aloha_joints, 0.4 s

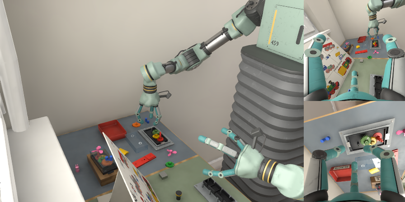R joints 35 32 -38 84 84 -119 13, 507 -287 79, 1 -1 -100, 57 82 0, 53, tips 0 -35 146, 30 17 147, -30 17 147. L joints 37 58 -74 97 1 35 136, 483 156 232, 44 -90 -7, -87 -44 23, 142, tips 0 82 147, 71 -41 147, -71 -41 147. Torso joints 446. Base. Camera 895 666 723, -34 -81 -47, -92 38 1
[0.649, 1.018, -1.289, 1.697, 0.026, 0.605, 2.380, 1.00, 0.000, 0.082, 0.147, 0.071, -0.041, 0.147, -0.071, -0.041, 0.147, 0.619, 0.563, -0.657, 1.466, 1.472, -2.073, 0.220, 0.37, 0.000, -0.035, 0.146, 0.030, 0.017, 0.147, -0.030, 0.017, 0.147, 0.446, 0.000, 0.000, 0.000]

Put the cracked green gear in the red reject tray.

[0.649, 1.018, -1.289, 1.697, 0.026, 0.604, 2.380, 1.00, 0.000, 0.082, 0.147, 0.071, -0.041, 0.147, -0.071, -0.041, 0.147, 0.605, 0.533, -0.710, 1.535, 1.487, -2.103, 0.190, 0.37, 0.000, -0.034, 0.146, 0.030, 0.017, 0.146, -0.029, 0.017, 0.147, 0.446, 0.000, 0.000, 0.000]
